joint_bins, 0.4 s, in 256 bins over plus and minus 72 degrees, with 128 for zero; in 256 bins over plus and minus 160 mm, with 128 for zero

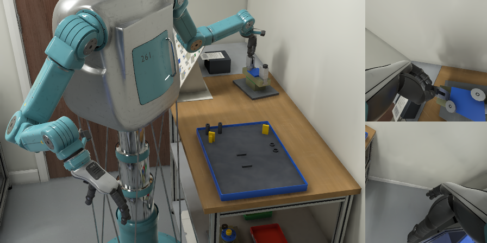R joints -22 29 46 124 53 -83 -15, 287 -482 1093, 0 0 -100, 100 0 0, 96, tips 15 -12 123, 21 106 124, 4 106 125. L joints -8 34 62 74 -1 -72 42, 124 783 1006, -1 0 -100, 19 -98 0, 16, tips 16 -32 124, 24 -62 125, 7 -63 124. Torso joints 513. Base. Camera 910 -1150 1888, -44 73 -52, 86 51 -1

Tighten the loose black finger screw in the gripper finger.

128 128 128 128 128 128 128 255 128 128 128 128 128 128 128 128 128 103 138 134 111 209 152 30 0 130 117 121 128 135 125 127 134 125 128 128 128 128
